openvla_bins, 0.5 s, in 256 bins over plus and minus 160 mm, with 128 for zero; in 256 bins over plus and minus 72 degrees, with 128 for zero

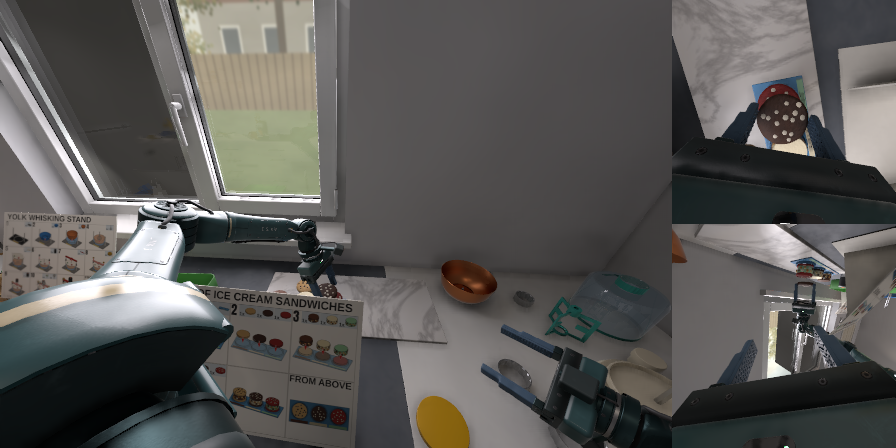R 302 234 413, -63 -24 73, -70 59 -41, 80. L -28 202 690, 31 89 34, -47 45 -76, 69. Base. Head 39 30. Camera 620, 0 -87 -50

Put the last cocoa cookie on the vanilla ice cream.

128 128 128 128 128 128 185 76 132 135 128 158 145 154 128 128 128 128 128
